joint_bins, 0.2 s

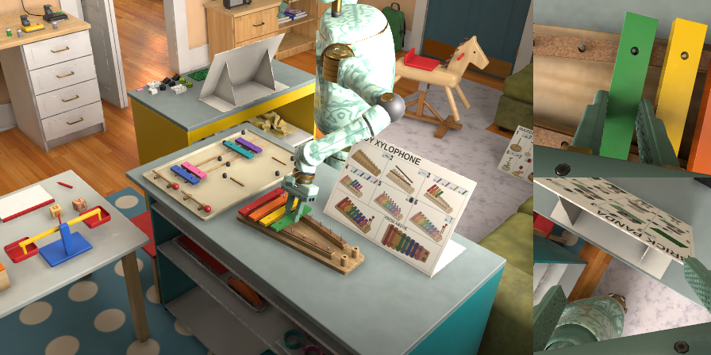R joints 58 126 -19 138 -86 86 -174, 327 -363 382, 41 -2 -91, -2 -100 1, 110. L joints 102 124 -114 104 -128 59 21, 227 706 55, 23 28 -93, 75 -66 -2, 27. Torso joints 286. Base. Camera 196 2119 1127, 7 -83 -55, -100 -8 0

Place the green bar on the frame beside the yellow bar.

128 128 128 128 128 128 128 255 128 128 128 129 127 128 129 97 128 128 128 128
